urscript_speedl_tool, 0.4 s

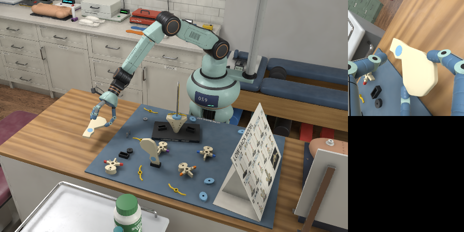R -342 949 1320, -43 62 -66, 14 77 62, 75, tips 0 -43 145, 42 22 145, -42 23 145. Base. Camera 1054, 2 57 82, 100 -3 0

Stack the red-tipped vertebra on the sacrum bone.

speedl(in_tool([0.005, 0.007, 0.000, -0.02, 0.02, 0.09]), a=5)
rq_move(146)
set_thumb([0.000, 0.000, 0.000])
set_index([-0.008, -0.002, -0.005])
set_middle([0.008, -0.003, -0.003])
set_base([0.000, 0.000, 0.000])
